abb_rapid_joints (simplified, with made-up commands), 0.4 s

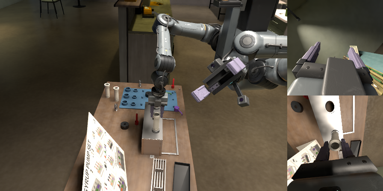R joints 105 -2 -113 92 -67 15 105, 432 55 1012, 0 -1 -100, -98 21 0, 39. L joints 20 129 -5 130 -65 -63 116, 434 585 1490, 64 74 22, 55 -25 -80, 94. Torso joints 478. Base. Camera 671 1030 1748, -14 -84 -53, -99 15 3
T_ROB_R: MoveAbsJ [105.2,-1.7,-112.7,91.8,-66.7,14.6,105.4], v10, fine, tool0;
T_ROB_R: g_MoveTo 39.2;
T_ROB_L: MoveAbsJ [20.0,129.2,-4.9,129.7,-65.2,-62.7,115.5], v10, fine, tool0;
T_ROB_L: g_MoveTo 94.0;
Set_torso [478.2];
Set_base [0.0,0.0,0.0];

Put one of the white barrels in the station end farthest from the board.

T_ROB_R: MoveAbsJ [100.7,-2.8,-115.3,89.5,-64.5,11.0,104.4], v150, fine, tool0;
T_ROB_R: g_MoveTo 33.0;
Set_base [0.0,-0.1,0.0];
